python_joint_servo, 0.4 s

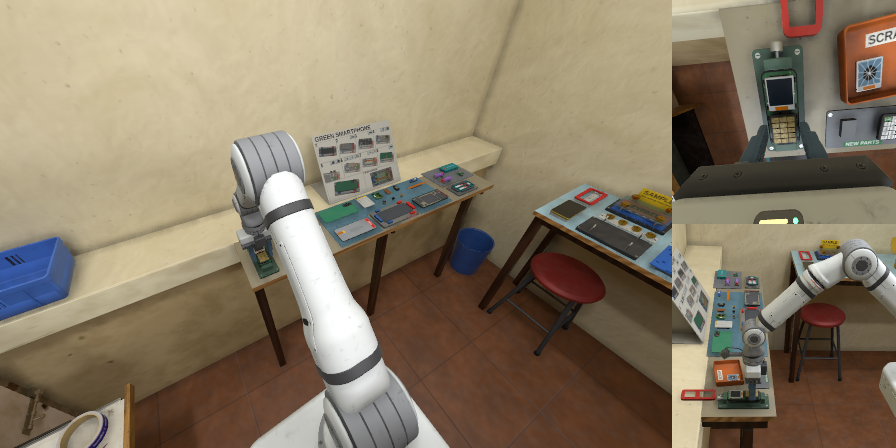R joints 2 43 94 0 44 1, 640 -26 47, -1 0 -100, -6 -100 0, 45. Torso joints 484. Camera -6 103 712, 63 -42 -65, -55 -83 0
arm.servo_j([0.044, 0.742, 1.635, -0.003, 0.771, 0.017])
arm.gripper.move(0.045)
torso.move(0.484)

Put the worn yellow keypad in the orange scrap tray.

arm.servo_j([0.044, 0.746, 1.634, -0.003, 0.768, 0.016])
arm.gripper.move(0.038)
